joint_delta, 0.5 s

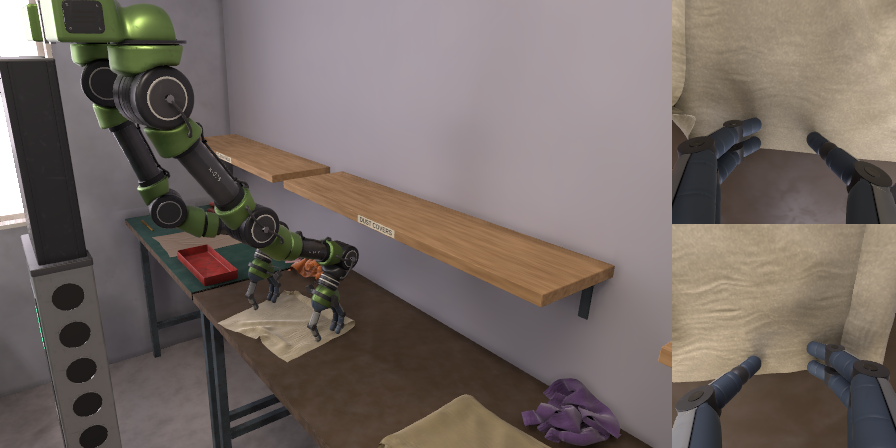R joints -10 28 39 0 -105 -1, 527 -144 799, 4 1 -100, 98 18 4, 49, tips 0 -34 146, 12 33 147, -12 33 147. L joints -10 13 64 16 -110 26, 457 129 800, 4 1 -100, -97 -25 -4, 49, tips 0 34 146, 12 -32 146, -12 -32 147. Torso joints 762. Base. Camera -201 -1285 1607, 52 79 -33, 83 -55 0

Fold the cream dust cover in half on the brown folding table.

R500541413499526501501t500500500i500500500m500500500 L503521458504502493501t500500500i500500500m500500500 B500500500
